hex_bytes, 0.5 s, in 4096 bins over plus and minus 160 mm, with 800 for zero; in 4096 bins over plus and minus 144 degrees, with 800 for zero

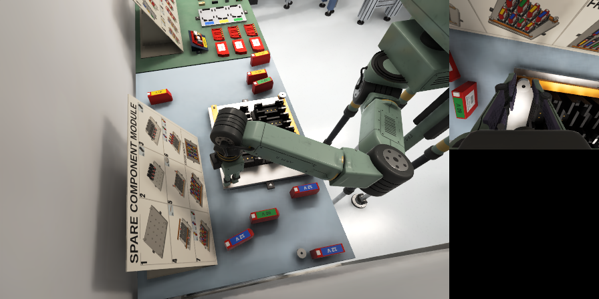R 1 670 289, -1 100 0, -34 0 94, 30. Base. Camera 1596, -1 87 49, 100 2 0

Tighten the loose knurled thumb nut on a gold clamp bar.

8037F97FA7F97FE499C06800800800
